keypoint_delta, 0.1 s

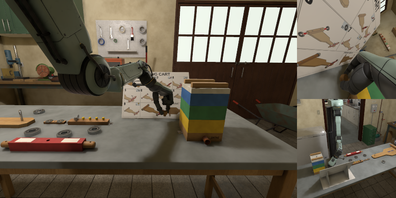R 92 256 693, 20 94 -27, 82 -1 58, 10, tips 19 34 149, 21 75 150, 8 53 81, -13 49 72. Camera 325, 0 26 96, 100 -1 0

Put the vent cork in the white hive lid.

R500499500508501506491501494t502518495i503482495m500500496r500501496
